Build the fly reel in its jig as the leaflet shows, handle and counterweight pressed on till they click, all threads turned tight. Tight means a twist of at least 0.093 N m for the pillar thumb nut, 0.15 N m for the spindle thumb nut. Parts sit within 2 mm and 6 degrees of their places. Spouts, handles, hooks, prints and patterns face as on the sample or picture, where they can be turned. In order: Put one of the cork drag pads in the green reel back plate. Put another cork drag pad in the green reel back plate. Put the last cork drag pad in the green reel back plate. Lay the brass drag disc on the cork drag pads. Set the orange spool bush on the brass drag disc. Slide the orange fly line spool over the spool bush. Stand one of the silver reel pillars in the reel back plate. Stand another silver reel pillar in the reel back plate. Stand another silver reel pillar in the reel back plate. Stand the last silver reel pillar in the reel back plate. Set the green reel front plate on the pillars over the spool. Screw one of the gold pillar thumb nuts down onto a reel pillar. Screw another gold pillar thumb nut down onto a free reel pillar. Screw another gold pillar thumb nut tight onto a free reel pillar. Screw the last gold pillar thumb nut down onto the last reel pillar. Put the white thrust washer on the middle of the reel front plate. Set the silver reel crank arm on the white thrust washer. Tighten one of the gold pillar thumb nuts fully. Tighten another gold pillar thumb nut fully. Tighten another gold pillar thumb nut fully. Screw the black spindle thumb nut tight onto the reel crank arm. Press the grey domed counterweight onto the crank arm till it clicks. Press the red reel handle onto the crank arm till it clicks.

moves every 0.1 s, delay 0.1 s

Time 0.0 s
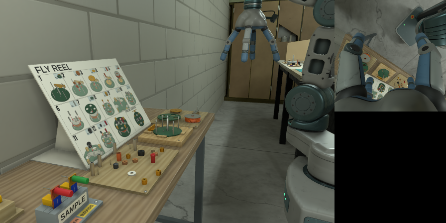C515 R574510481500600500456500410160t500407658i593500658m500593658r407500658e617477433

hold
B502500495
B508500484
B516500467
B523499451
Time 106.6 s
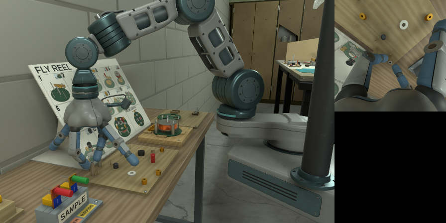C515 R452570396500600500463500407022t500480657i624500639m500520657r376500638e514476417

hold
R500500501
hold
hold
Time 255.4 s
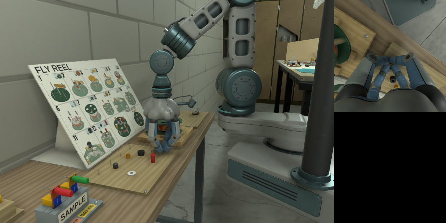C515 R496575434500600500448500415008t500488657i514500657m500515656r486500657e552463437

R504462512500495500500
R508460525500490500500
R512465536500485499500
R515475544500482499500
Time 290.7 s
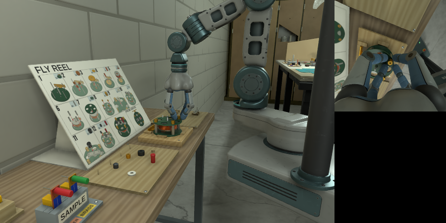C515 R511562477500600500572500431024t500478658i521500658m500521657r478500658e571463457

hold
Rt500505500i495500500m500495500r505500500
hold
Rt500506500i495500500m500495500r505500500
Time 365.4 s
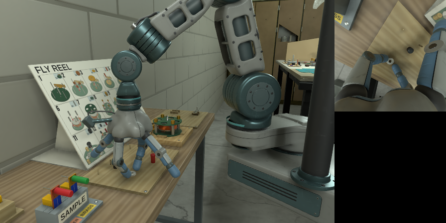C515 R477576397500600500545500589016t500483657i624500638m500518657r376500638e533466404

Rt500505500m500496500
Rt500505500m500496500
Rt500505500m500496500
Rt500501499m500498499
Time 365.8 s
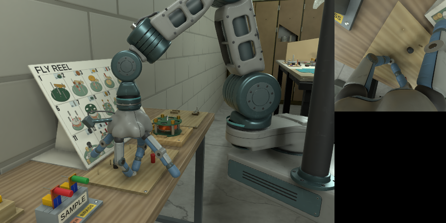C515 R477576397500600500545500589008t500488658i624500638m500515658r376500638e533466404

Rt500505497i498500502m500492496r502500502
Rt500507496i495500505m500489494r504500504
Rt500507497i493500506m500489495r507500506
R500497501t500506497i493500506m500490495r507500505
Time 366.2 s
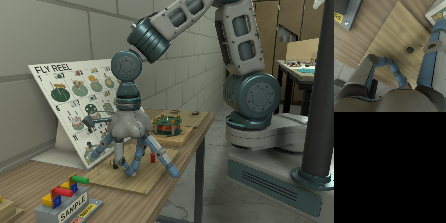C515 R477576397500600500545500589001t500491656i620500642m500511656r380500641e533466404

R500493501i493500506r507500505
R501484503i493500505r507500505
R502472508i494500505r507500505
R505466518i495500504r507500505
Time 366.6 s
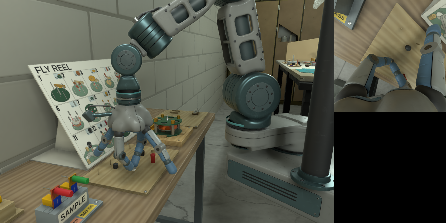C515 R478570399500600500545500589001t500491656i612500648m500511656r388500647e538465405

R509467530i494500504r507500505
R512472539i498500502r507500504
R513478544r508500504
R514484547500499500500i499500500r506500503
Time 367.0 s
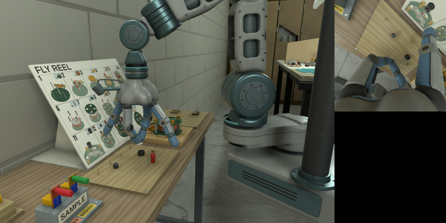C515 R482557414500600500545500589001t500491656i608500651m500511656r396500653e549463411

R515489548i501500500r506500503
R515493549
R515497549i497500502
R514499549i499500500
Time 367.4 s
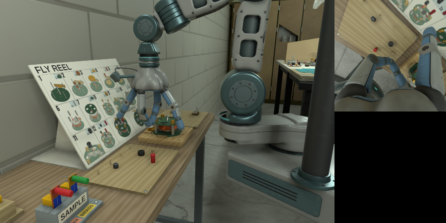C515 R489554434499600500544501590001t500491656i609500651m500511656r402500655e555464417

R515499550
R515500550i499500500
R515500549i495500502
R514500547i493500504
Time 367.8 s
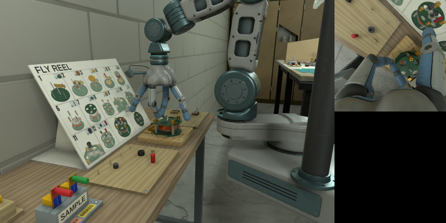C515 R495554455499600500544501590001t500491656i606500652m500511656r402500656e555464424

R513500544
R511500536i494500503
R508500525
R504500514
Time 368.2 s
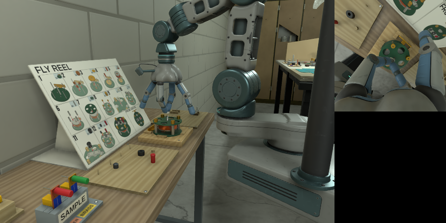C515 R500554471500600500544501590001t500491656i599500655m500511656r402500656e554464430

R501500506
hold
hold
hold
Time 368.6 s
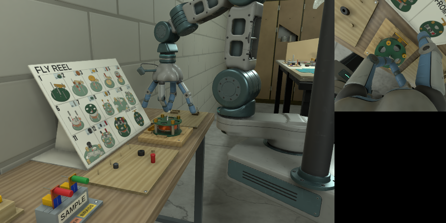C515 R500554472500600500544500590001t500491656i597500656m500511656r402500656e554464431

R500508499
R500515499
R500516499
R501512499
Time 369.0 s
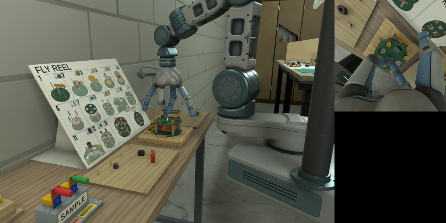C515 R500559472500600500544500590001t500491656i597500656m500511656r402500656e552463432

R501507499
hold
R500501500
hold
hold
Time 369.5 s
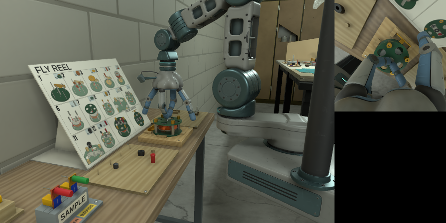C515 R500560472500600500544500590001t500491656i597500656m500511656r402500656e552463432

R500503500
R500505500
R500505500
hold
hold
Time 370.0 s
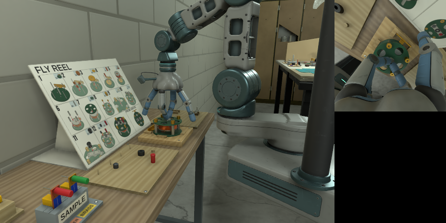C515 R500561472500600500544500590001t500491656i597500656m500511656r402500656e552463433

hold
Rt500504498i503500499m500492496r498500499
Rt500498499i513500493m500499498r488500493
Rt500490501i519500489m500508501r481500489
Rt500488502i518500489m500511502r483500489
Rt500489502i514500490m500512502r486500490
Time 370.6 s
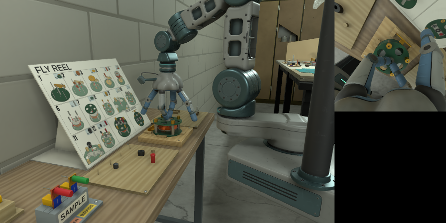C515 R500562472500600500544500590010t500485656i611500649m500514656r389500649e551463433

Rt500495501i508500493m500507501r490500492
Ri506500494m500502500
Ri505500496
R500497500r498500498
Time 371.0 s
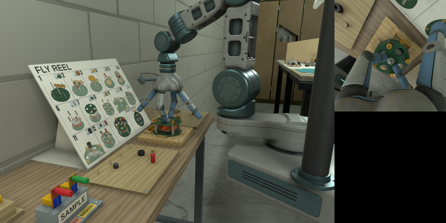C515 R500562472500600500544500590026t500478658i622500640m500523657r378500640e551463433

R500493500
R500489500
R500488500
R500491500
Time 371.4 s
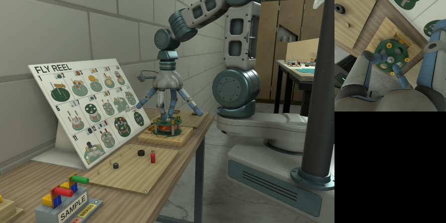C515 R500558472500600500544500590025t500478658i624500638m500522657r376500639e553463431

R500495500
hold
hold
hold
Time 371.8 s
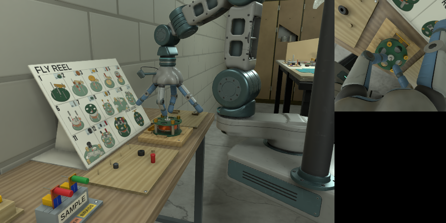C515 R500557472500600500544500590025t500478658i624500638m500522657r376500639e553463431

R503495506t500488500m500512500
R507491515500499500500t500476500m500524500
R513492529t500473500m500527500
R519496541500498499500
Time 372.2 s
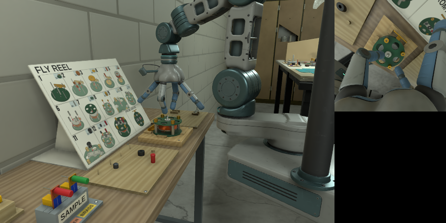C515 R503554478499600500543500590064t500457658i624500638m500541658r376500639e554463433

R522499548500497499500
R523500551
R524500551500498500500
R524500551500498500500
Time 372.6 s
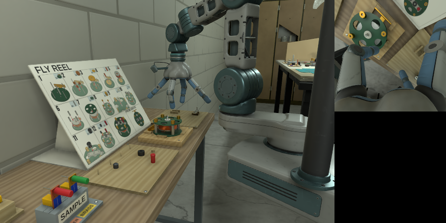C515 R513554499500600500540500592083t500449658i624500638m500550657r376500639e554463445

R523500551500498500500
R523500550501498500500
R523501550501497500500
R523501550
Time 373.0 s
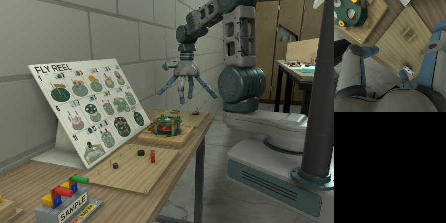C515 R523554520500600499536500593083t500449658i624500638m500551657r376500639e554465460

R523505549501498500500
R522510546501498500500
R518515539501498500500
R513518531
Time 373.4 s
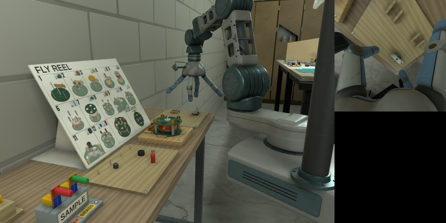C515 R532558539500600499534500594083t500449658i624500638m500551657r376500639e556468476

R508518519501499500500
R505516510
R502510504
hold
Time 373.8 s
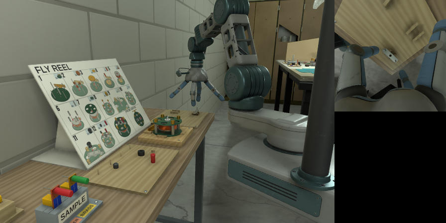C515 R535564545500600500533500595083t500449658i624500638m500551657r376500639e556471482

hold
hold
hold
R499507500
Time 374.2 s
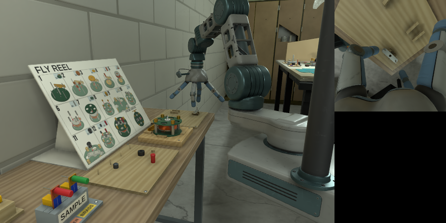C515 R535564545500600500533500594083t500449658i624500638m500551657r376500639e556471482

R499514499500501500500
R499520499
R500521500
R500517500
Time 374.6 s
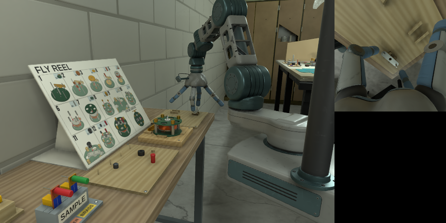C515 R535572545500600500534500594083t500449658i624500638m500551657r376500638e554472485

R500511500
R500505500
hold
hold
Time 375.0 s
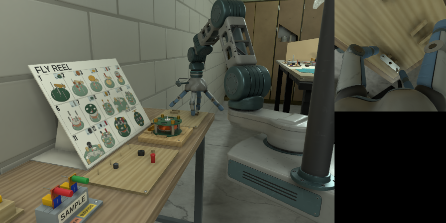C515 R535575545500600500534500594083t500449658i624500638m500551657r376500638e554473486

Rt500506500m500494500
Rt500512500m500488500
Rt500512500m500488500
Rt500503499m500496499
Rt500505498i498500502m500492498r502500502
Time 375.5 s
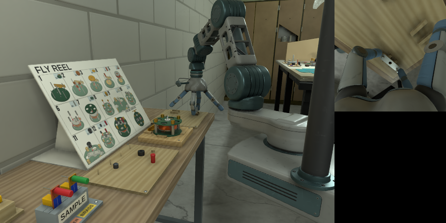C515 R535575545500600500534500594066t500458658i624500638m500543658r376500638e554473486

Rt500508497i494500505m500487496r506500505
Ri493500506r507500506
R500495500t500508498i493500506m500487497r507500506
R500488499i493500505r507500505
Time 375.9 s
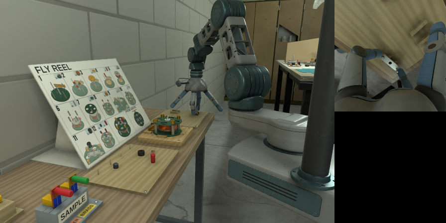C515 R535574545500600500534500594064t500459657i618500644m500542657r383500644e554473485

R497477494i493500505r507500505
R494468486i493500505r507500505
R488467474i493500505r507500505
R484471464i493500505r507500505
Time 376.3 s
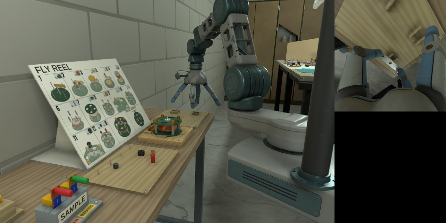C515 R532562539500600501534499594063t500459657i610500649m500541657r390500650e555469477

R480477458499499500500
R479483456i498500501r501500501
R479488454499499500500i501500499r497500498
R478492453
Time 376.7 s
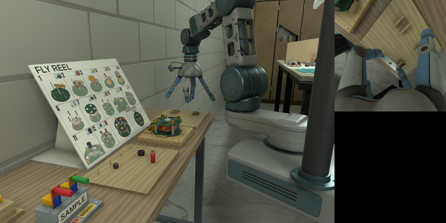C515 R523555521500600500532500595063t500459657i605500652m500541657r394500652e554465460

R478496452i499500501
R478498452499499500500i496500502
R478499453i497500502
R478500453500499500500i500500499
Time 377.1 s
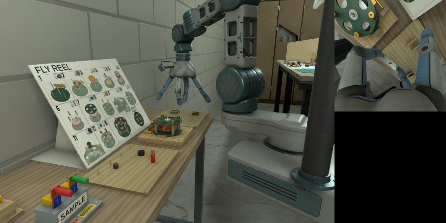C515 R513553500500600500531500595063t500459657i603500653m500541657r392500651e554464446

R478500453500499500500i499500500
R479500453
R480500455499499500500i496500502
R482501460i495500502m500487496
